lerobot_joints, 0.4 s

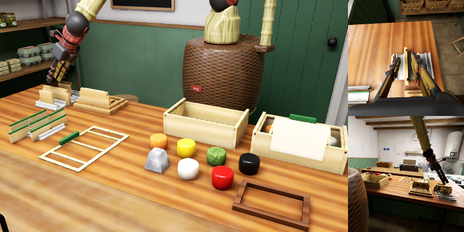R joints 22 26 52 62 -63 31 -76, 670 -391 118, 18 -57 -80, -95 -31 0, 34. Torso joints 352. Base. Camera 1178 797 472, -66 -63 -41, -69 72 0
{"j1.pos": 21.7, "j2.pos": 26.2, "j3.pos": 51.5, "j4.pos": 61.6, "j5.pos": -63.4, "j6.pos": 30.9, "j7.pos": -76.0, "grip.pos": 26, "t1.pos": 352.1, "forward.pos": 0.0, "left.pos": 0.0, "turn_left.pos": 0.0}

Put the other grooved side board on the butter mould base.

{"j1.pos": 21.8, "j2.pos": 27.3, "j3.pos": 52.3, "j4.pos": 60.3, "j5.pos": -65.0, "j6.pos": 30.5, "j7.pos": -74.4, "grip.pos": 26, "t1.pos": 352.1, "forward.pos": 0.0, "left.pos": -0.1, "turn_left.pos": 0.0}
